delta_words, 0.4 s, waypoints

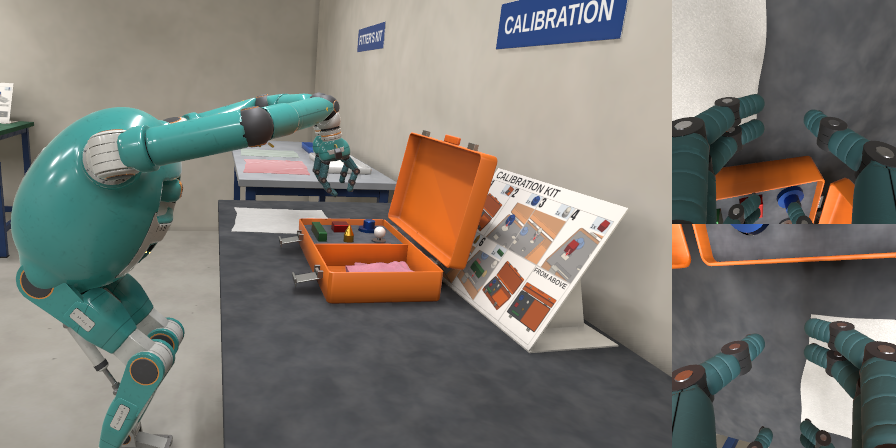R 36 297 1545, 25 97 6, -95 26 -20, 32, tips 0 -25 145, 12 24 146, -12 24 146. L 13 295 1669, 25 97 5, 94 -25 21, 32, tips 0 25 145, 12 -24 147, -12 -24 147. Base. Camera 441, 2 25 97, 100 -7 0

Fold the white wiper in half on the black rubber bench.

R near 1 tipaway 0 open 1t500500500i500500500m500500500 L near 1 tipaway 0 open 1t500500500i500500500m500500500 B492533500
